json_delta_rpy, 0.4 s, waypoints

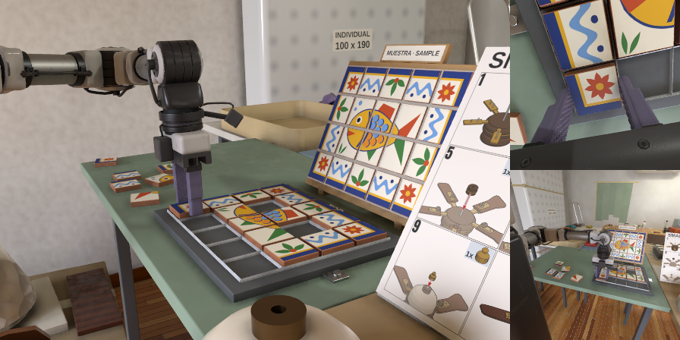R 545 -271 31, 0 -1 -100, -18 -98 1, 51. Base. Camera 181 -928 285, 59 77 -26, 79 -62 -4

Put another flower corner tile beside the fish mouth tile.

{"arm": {"position": {"x": -0.3, "y": 0.0, "z": -2.2}, "rotation": {"roll": 0.4, "pitch": -0.3, "yaw": 0.4}, "grip": 0.60}, "base": {"forward": -0.1, "left": 0.0, "turn_left": 0.0}}
